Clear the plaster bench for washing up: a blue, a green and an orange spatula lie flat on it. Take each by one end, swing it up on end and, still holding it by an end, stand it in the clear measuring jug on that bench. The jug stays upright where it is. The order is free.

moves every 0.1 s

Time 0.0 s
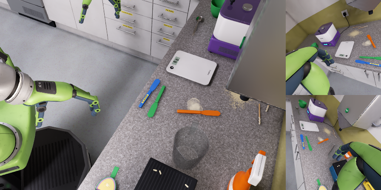C554 R455630326500600500595500531118t515472641i523610644m506610644e341583289 L463635440500600500405500469118t515527641i523390644m506390644e348574466

R499499500t500501500 L499499500
R503501506500499500500t500506502i500494500m500494500
R509504514500496500500t500511502i500488500m500488500
R517510525500493500500t500511504i500488500m500488500
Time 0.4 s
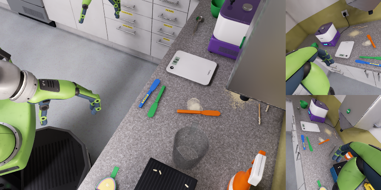C554 R457631329500600500594500533106t515481643i523601644m506602644e343583289 L462635440500600500405500469118t515527641i523390644m506390644e348574466

R525516534500490500500t500512501i500488500m500488500
R530522540500488500500t500510500i500488500m500488500
R534526543500486500500t500506498i500488500m500488500 L499500501
R535529544500486500500t500505499i500488500m500488500
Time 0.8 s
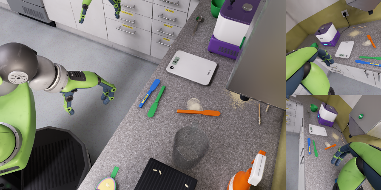C554 R468639342499600500588501547080t515491644i523586644m506587644e357579291 L463635440500600500405500469118t515527641i523390644m506390644e348574466

R536532544500485500500t500506501i500488500m500488500
R536533543500485500500i500488500m500488500
R537534541500484500500t500508499i500488500m500488500
R537534539500484500500t500506500i500495500m500494500 L499499500
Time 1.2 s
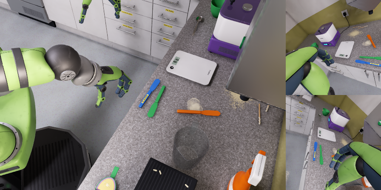C554 R479649356498600499580502561061t515497645i523573644m506574644e378576296 L463635440500600500405500469118t515527641i523390644m506390644e348574466

R538535538500484500500t500509501i500495500m500495500
R539536536500484500500t500512502i500497500m500497500
R540536535500483500500t500512501m500497500
R541537533500483500500t500504501i500496499m500497499
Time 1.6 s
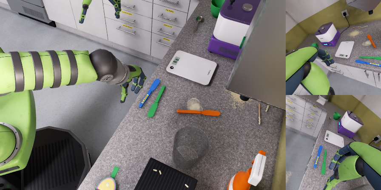C554 R495663370498600498564503577042t515511646i523568644m506568644e399578305 L463635440500600500405500469118t515527641i523390644m506390644e348574466

R541537532500482500500t500516502i499488497m500493498
R542537529500482500500t499503500i500501500m501500500
R542537527500482499500t500511500i499496499m500498499
R544538524500482499500t500495499i501507502m500504501
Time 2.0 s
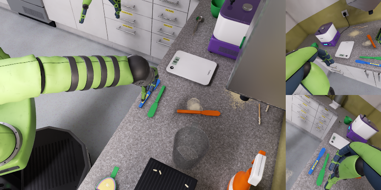C554 R508675379498600497548504588032t515518647i523564643m506565643e421586314 L463635440500600500405500469118t515527641i523390644m506390644e348574466

R545539522500481500500
R547539519500481500500
R547539515499481500500
R547540511499481499500
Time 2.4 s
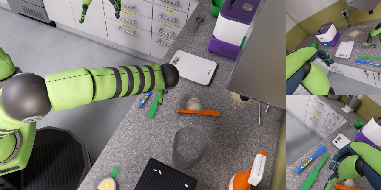C554 R526690387498600496524505597038t515514647i523567644m506568643e442602321 L463635440500600500405500469118t515527641i523390644m506390644e347574466

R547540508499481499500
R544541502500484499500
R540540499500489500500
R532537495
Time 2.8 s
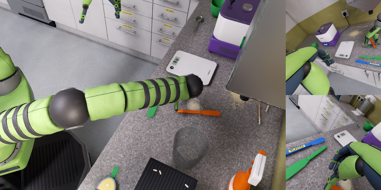C554 R540703388499600495507505600038t515514647i523567644m506568643e458624328 L463635440500600500405500469118t515527641i523390644m506390644e347574466

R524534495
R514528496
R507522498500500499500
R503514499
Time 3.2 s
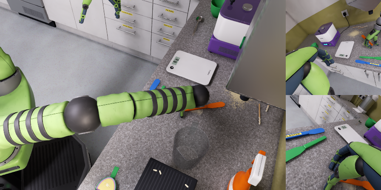C554 R547715387499600495505505600038t515514647i524567644m506568643e463636332 L463635440500600500405500469118t515527641i523390644m506390644e347574466

hold
hold
hold
R499493500t500501500i499502501
R499482502500501500500
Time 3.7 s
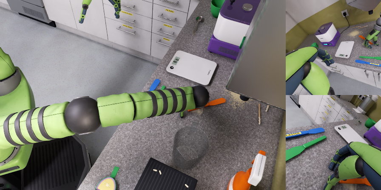C554 R547715387499600496505504600038t515513647i524566643m506568643e464637332 L463635440500600500405500469118t515527641i523390644m506390644e347574466

R498470507502506499500
R498463511504512499500
R498465513505518499500i500499500
R500471514506520499500
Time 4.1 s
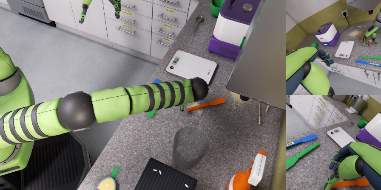C554 R547704390500600499517501599038t515514647i523568644m506568643e461629331 L463635440500600500405500469118t515527641i523390644m506390644e347574466

R501476514507521498500
R503480513507522497500
R504483512507522497500
R506486511507522496500
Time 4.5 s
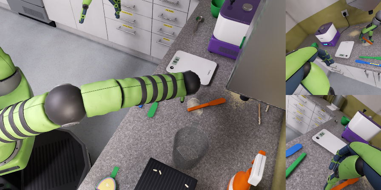C554 R548698395502600506539494592038t515514647i523567644m506568643e456620329 L463635440500600500405500469118t515527641i523390644m506390644e347574466

R508489510506521496500
R509491508506521496500
R510493507505521495500
R512496505505521495500
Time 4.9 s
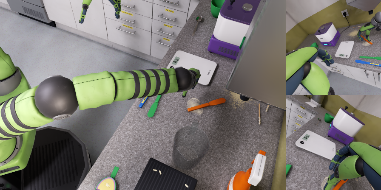C554 R552694399510599512563484576038t515514647i523567644m506568643e452614331 L463635440500600500405500469118t515527641i523390644m506390644e347574466

R514497504505521494500
R516499503505522494500
R517502501504522494500
R519505500504521494500
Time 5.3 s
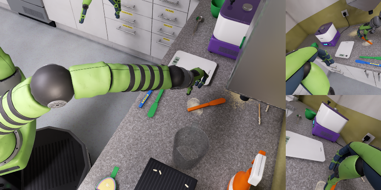C554 R559694400520597515579476556038t515514647i523567644m506568643e449611338 L463635440500600500405500469118t515527641i523390644m506390644e347574466

R521509498503521493500
R525512495503521493500
R527517493501517494500
R528522491501512495500
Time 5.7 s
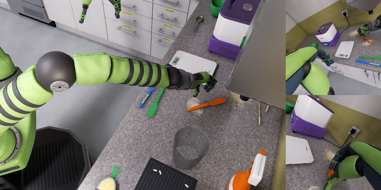C554 R568698399529595512588468534038t515514647i523567644m506568643e449613351 L463635440500600500405500469118t515527641i523390644m506390644e347574466

R525526491500507497500
R519528491
R512525494
R505519496
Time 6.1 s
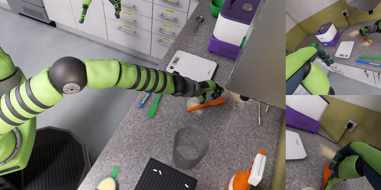C554 R576708396532594510590466529038t515514647i523567644m506568643e454622354 L463635440500600500405500469118t515527641i523390644m506390644e347574466

R501511498
hold
R499502500
hold
hold
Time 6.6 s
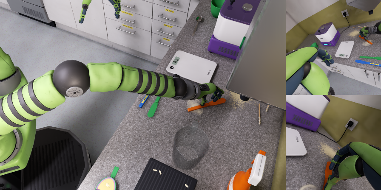C554 R576710396533594510589466529038t515514647i523567644m506568643e455624353 L463635440500600500405500469118t515527641i523390644m506390644e347574466

hold
R489502498
R478502495
R466502493
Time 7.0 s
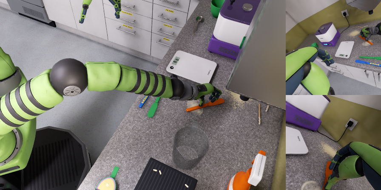C554 R573710395533594510589466529036t515517647i523567644m506568643e454622352 L463635440500600500405500469118t515527641i523390644m506390644e347574466

R460502492t499497499
R462502493t499496499
R469502493
R480502496
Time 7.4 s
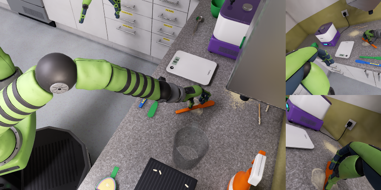C554 R561710392533594510589465529036t514516646i523567644m506568643e449613348 L463635440500600500405500469118t515527641i523390644m506390644e347574466

R489502498t500495499
hold
hold
Rt501494499
hold
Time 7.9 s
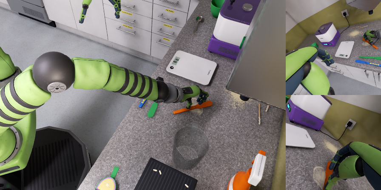C554 R560710392533594510589466529037t515516646i523567644m506568643e448611347 L463635440500600500405500469118t515527641i523390644m506390644e347574466

hold
Rt500494499
hold
R496495499
R493485498500501500500
